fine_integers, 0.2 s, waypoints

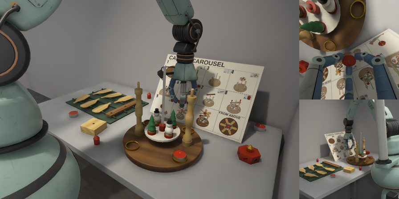R 458 -173 108, 0 -1 -100, 91 41 0, 32, tips 0 -24 146, 21 12 146, -21 12 146. Base. Camera -151 -427 399, 77 50 -40, 55 -83 1
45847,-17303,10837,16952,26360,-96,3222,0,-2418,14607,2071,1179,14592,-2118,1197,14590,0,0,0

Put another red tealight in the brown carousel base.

39346,-9826,8441,17248,26285,-30,1801,0,-1694,14347,1067,657,14165,-1118,673,14161,-51,22,0
